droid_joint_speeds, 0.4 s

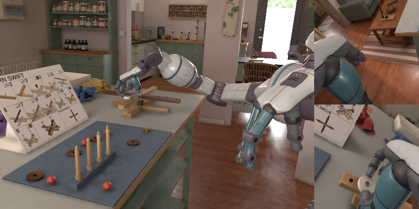R joints 8 71 57 106 51 -93 42, 540 -789 957, 2 -1 -100, 64 -77 2, 17, tips 25 32 134, 29 84 136, 9 56 78. L joints 145 54 -75 132 82 -97 77, 585 138 1089, 0 0 -100, -100 0 0, 119, tips 21 14 152, 30 -130 154, 6 -130 154. Torso joints 273. Base. Camera 1025 494 1331, -43 -86 -28, -90 44 3

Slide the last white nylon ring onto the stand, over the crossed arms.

[-0.02, -0.20, 0.41, -0.21, -0.04, -0.06, -0.56, 0.98, 0.000, 0.000, 0.000, 0.000, 0.000, 0.000, 0.000, 0.000, 0.000, 0.00, 0.00, 0.00, 0.00, 0.00, 0.00, 0.00, 0.00, 0.000, 0.000, 0.000, 0.000, 0.000, 0.000, 0.000, 0.000, 0.000, -0.002, 0.000, 0.000, 0.000]
